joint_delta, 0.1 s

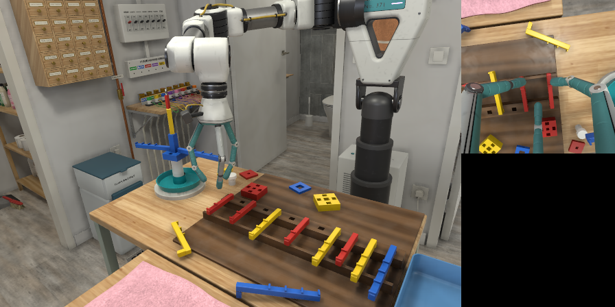R joints 88 41 -99 76 -93 77 -17, 625 -212 990, 8 -2 -100, -60 -80 -4, 50, tips 0 -32 200, 27 16 200, -27 15 199. Torso joints 473. Base. Camera 1140 267 1339, -71 -59 -38, -61 79 -7

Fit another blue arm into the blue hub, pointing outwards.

R496422496503489496509501t500499500i500500500m500499499 B500500500
